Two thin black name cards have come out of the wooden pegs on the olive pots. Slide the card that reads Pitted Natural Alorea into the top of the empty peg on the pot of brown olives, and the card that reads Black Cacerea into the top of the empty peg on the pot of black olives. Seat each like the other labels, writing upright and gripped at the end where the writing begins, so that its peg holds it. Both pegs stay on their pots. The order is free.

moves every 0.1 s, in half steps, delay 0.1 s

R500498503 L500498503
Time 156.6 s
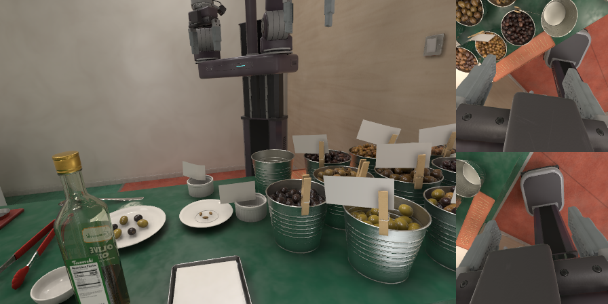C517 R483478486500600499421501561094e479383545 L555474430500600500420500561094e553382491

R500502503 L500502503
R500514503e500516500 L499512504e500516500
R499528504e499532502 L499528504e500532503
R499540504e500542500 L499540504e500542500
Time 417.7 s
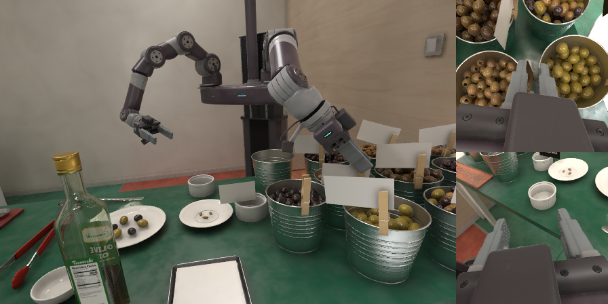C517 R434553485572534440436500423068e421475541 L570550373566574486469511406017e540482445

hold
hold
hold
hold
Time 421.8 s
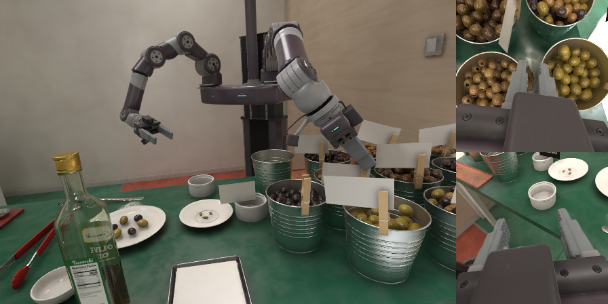C517 R434553485572534440436500423068e421475541 L572549373562578487470508405016e543478445

hold
hold
hold
hold
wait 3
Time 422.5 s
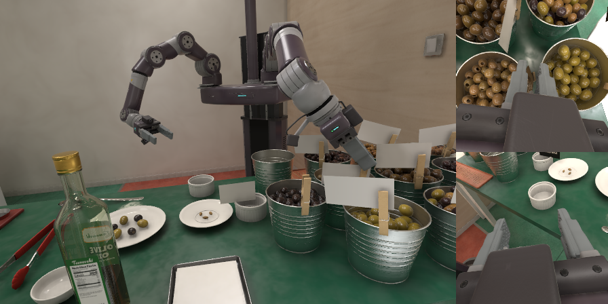C517 R434553485572534440436500423068e421475541 L572549373562578487470508405016e543478445

hold
hold
hold
hold
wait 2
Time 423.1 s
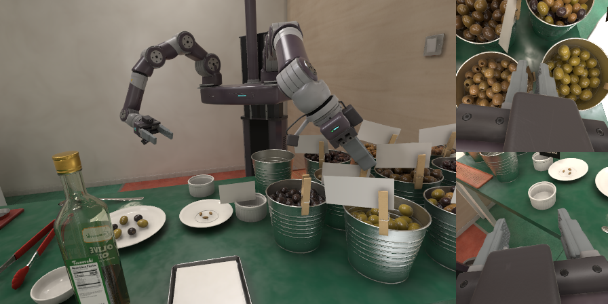C517 R434553485572534440436500423068e421475541 L572549373562578487470508405016e543478445

hold
hold
hold
hold
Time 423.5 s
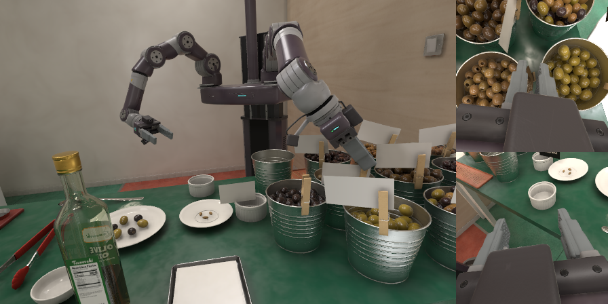C517 R434553485572534440436500423068e421475541 L572549373562578487470508405016e543478445

hold
hold
hold
hold
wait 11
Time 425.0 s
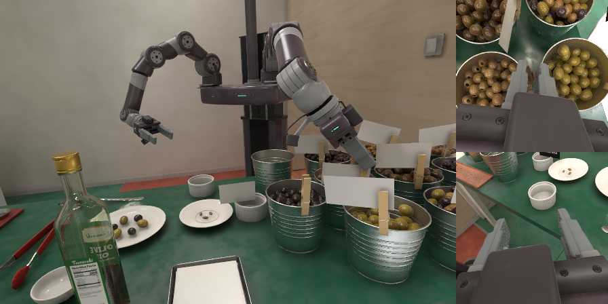C517 R434553485572534440436500423068e421475541 L572549373562578487470508405016e543478445

hold
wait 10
L500496503501500496497
L499494502499502492500
L497492503499502489497
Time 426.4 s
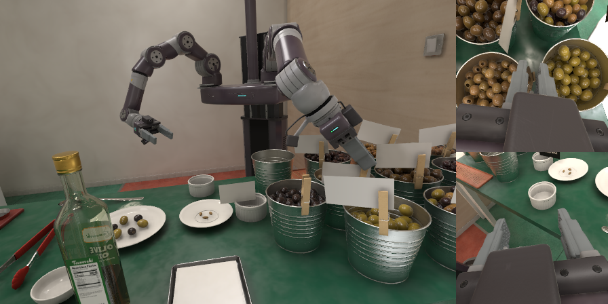C517 R434553485572534440436500423068e421475541 L572549373563576487470509405015e542478445

L499492504501502490500
L497494503500502494497
hold
L500496503500500500497
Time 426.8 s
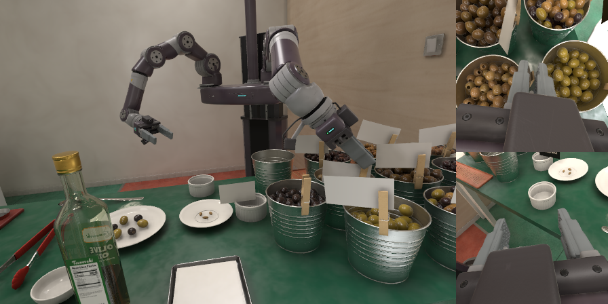C517 R434553485572534440436500423068e421475541 L571548373567573486470511405013e540480445

hold
L500498503500500500497
hold
L500498503500500500497
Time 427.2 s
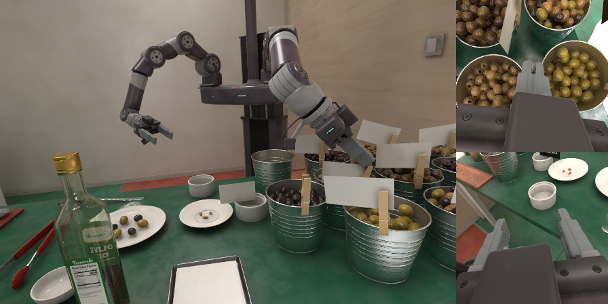C517 R434553485572534440436500423068e421475541 L571548373568573487470511405003e540480445

hold
hold
hold
hold
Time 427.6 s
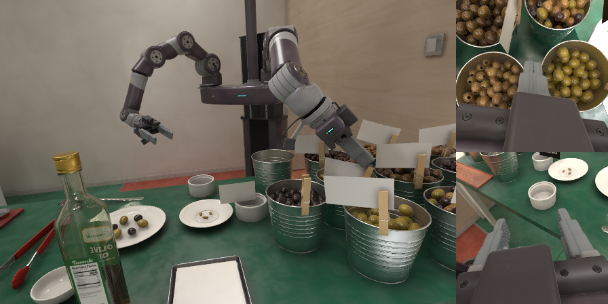C517 R434553485572534440436500423068e421475541 L571548373567573487470511405000e540480445

hold
hold
hold
hold
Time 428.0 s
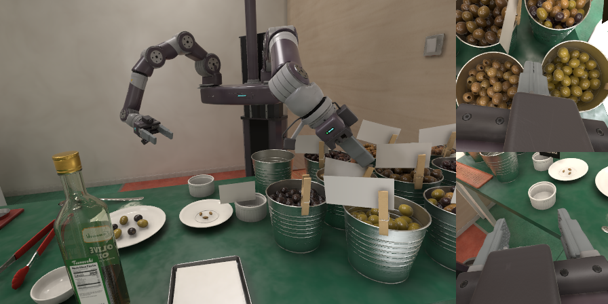C517 R434553485572534440436500423068e421475541 L571548373567573487470511405000e540480445

hold
hold
hold
hold
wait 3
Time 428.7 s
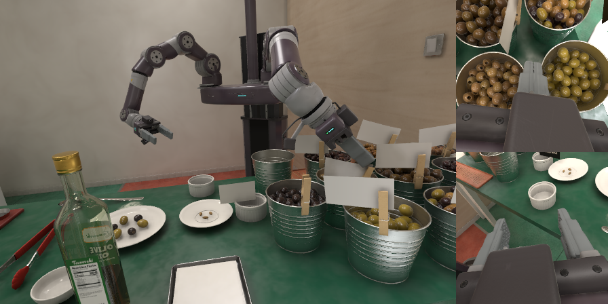C517 R434553485572534440436500423068e421475541 L571548373568573487470511405000e540480445

hold
hold
hold
hold
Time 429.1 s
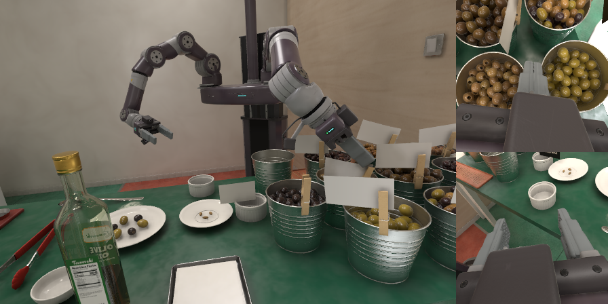C517 R434553485572534440436500423068e421475541 L571548373568573487470511405000e540480445

hold
hold
hold
hold
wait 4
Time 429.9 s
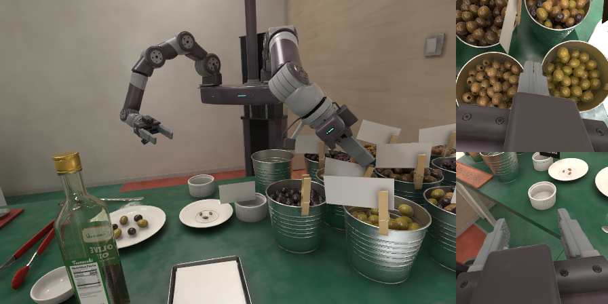C517 R434553485572534440436500423068e421475541 L571548373568573487470511405000e540480445

hold
hold
hold
hold
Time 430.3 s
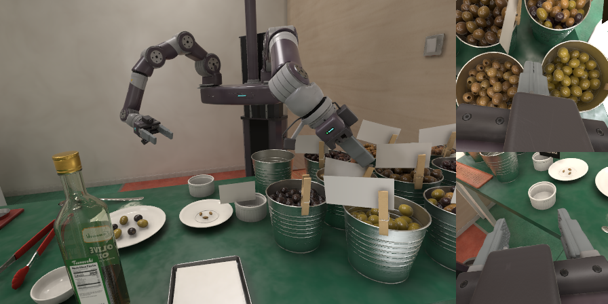C517 R434553485572534440436500423068e421475541 L571548373568573487470511405000e540480445

hold
hold
hold
hold
hold
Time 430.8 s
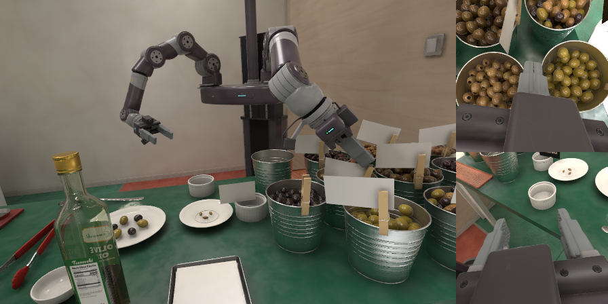C517 R434553485572534440436500423068e421475541 L571548373568573487470511405000e540480445

hold
hold
hold
hold
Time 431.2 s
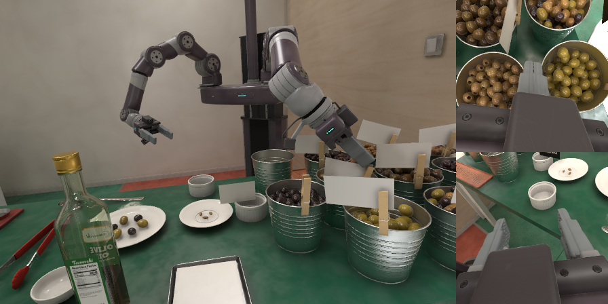C517 R434553485572534440436500423068e421475541 L571548373568573487470511405000e540480445

hold
hold
hold
hold
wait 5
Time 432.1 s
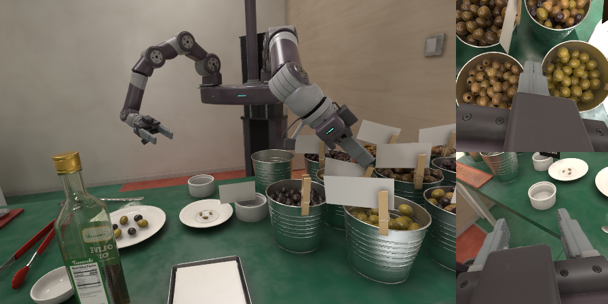C517 R434553485572534440436500423068e421475541 L571548373568573487470511405000e540480445

hold
hold
hold
hold
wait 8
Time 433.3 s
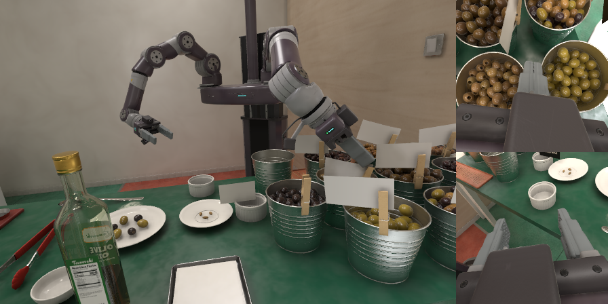C517 R434553485572534440436500423068e421475541 L571548373568573487470511405000e540480445

hold
hold
hold
hold
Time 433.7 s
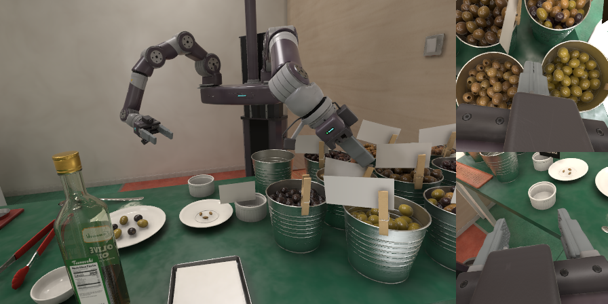C517 R434553485572534440436500423068e421475541 L571548373568573487470511405000e540480445

hold
hold
hold
hold
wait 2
